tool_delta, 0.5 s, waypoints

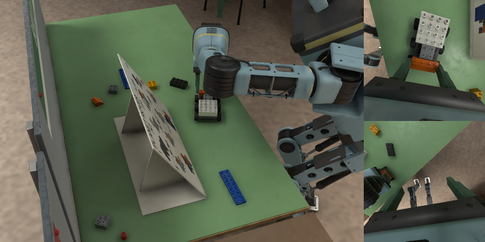R 152 716 1373, 0 100 0, 20 0 98, 110. L 99 925 1146, -2 96 -27, -100 -1 3, 62. Base. Camera 981, 0 69 73, 100 -1 0

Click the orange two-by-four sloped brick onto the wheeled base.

R500500500 L500500504501499501490 B500500500
